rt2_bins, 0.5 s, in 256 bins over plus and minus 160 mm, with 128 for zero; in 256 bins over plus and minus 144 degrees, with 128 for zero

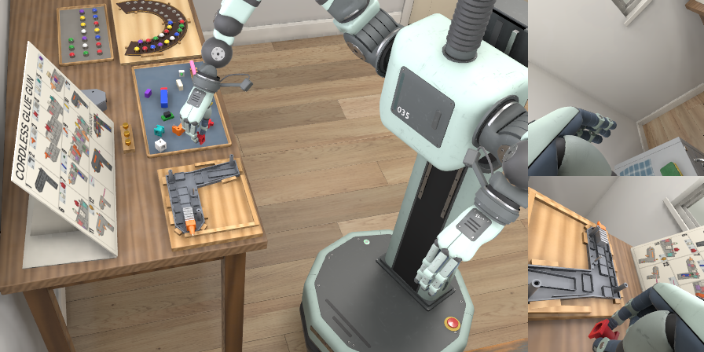R 444 -358 73, -1 0 -100, 94 35 -1, 5, tips 13 27 105, 13 52 106, 6 37 56, -9 35 50. L 418 308 306, 0 0 -100, -100 0 0, 81, tips 13 10 103, 18 -89 104, 3 -89 105, -11 -90 102. Base. Camera 1007 569 1096, -44 -53 -73, -80 60 4

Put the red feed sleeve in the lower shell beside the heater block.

0 188 195 127 128 128 104 255 128 128 128 128 128 128 128 128 128 128 128 128 128 129 128 128 128 128 0 128 128 128 128 128 128 128 128 128 128 128 128 128 128 128
